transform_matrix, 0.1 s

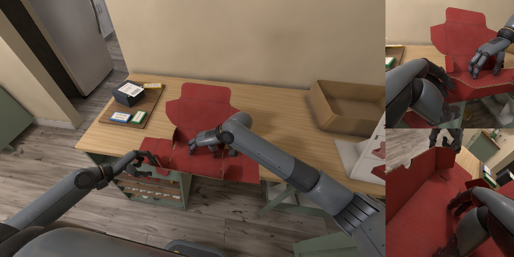R 487 46 818, 1 1 -100, 3 100 1, 80, tips 17 -2 123, 28 96 124, 6 93 124, -13 41 65. L 369 230 844, 16 -72 -68, -98 0 -22, 28, tips 16 -26 123, 26 -72 124, 6 -69 125, -13 -40 67. Base. Head 12 50. Camera 123 16 1409, 63 13 -77, 21 -98 0
right matrix: -0.999 0.031 0.007 0.487 0.031 0.999 0.008 0.046 -0.006 0.008 -1.000 0.818; gripper: 0.080; thumb: 0.017 -0.002 0.123; index: 0.028 0.096 0.124; middle: 0.006 0.093 0.124; ring: -0.013 0.041 0.065
left matrix: -0.155 -0.976 0.155 0.369 -0.699 -0.003 -0.715 0.230 0.699 -0.219 -0.681 0.844; gripper: 0.028; thumb: 0.016 -0.026 0.123; index: 0.026 -0.072 0.124; middle: 0.006 -0.069 0.125; ring: -0.013 -0.040 0.067
base: 0.000 0.000 0.000
head: 0.207 0.873

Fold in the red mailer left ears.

right matrix: -0.999 0.032 -0.006 0.486 0.032 0.999 0.000 0.043 0.005 0.000 -1.000 0.807; gripper: 0.082; index: 0.028 0.096 0.125; middle: 0.006 0.096 0.124; ring: -0.013 0.041 0.066
left matrix: -0.153 -0.976 0.154 0.372 -0.708 0.000 -0.706 0.227 0.689 -0.217 -0.692 0.845; gripper: 0.037; thumb: 0.016 -0.021 0.123; index: 0.027 -0.078 0.124; middle: 0.006 -0.072 0.124; ring: -0.013 -0.040 0.066
